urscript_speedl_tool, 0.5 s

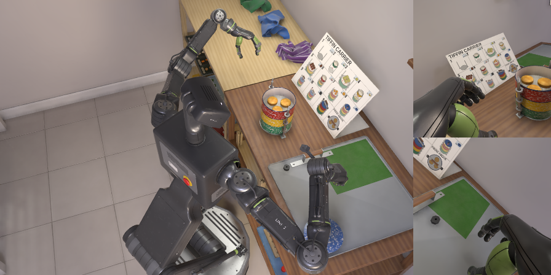R 421 1302 761, -1 100 0, 90 1 44, 54, tips 15 12 125, 24 81 126, 6 81 125, -10 40 66, -22 39 60. L 154 1217 1406, 19 89 -42, -98 18 -6, 60, tips 15 -9 125, 21 -85 125, 4 -84 125, -12 -85 122, -27 -87 109. Base. Camera 2286, -3 80 60, 100 4 0

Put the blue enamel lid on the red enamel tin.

speedl(in_tool([-0.172, -0.117, 0.086, 0.01, 0.02, -0.17]), a=5) # right
rq_move(111) # right
set_thumb([0.000, 0.000, 0.000]) # right
set_index([0.000, 0.000, 0.000]) # right
set_middle([0.000, 0.000, 0.000]) # right
set_ring([0.000, 0.000, 0.000]) # right
set_little([0.000, 0.000, 0.000]) # right
speedl(in_tool([0.000, 0.000, 0.000, 0.00, 0.00, 0.00]), a=5) # left
rq_move(95) # left
set_thumb([0.000, 0.000, 0.000]) # left
set_index([0.000, 0.000, 0.000]) # left
set_middle([0.000, 0.000, 0.000]) # left
set_ring([0.000, 0.000, 0.000]) # left
set_little([0.000, 0.000, 0.000]) # left
set_base([0.000, 0.000, 0.000])
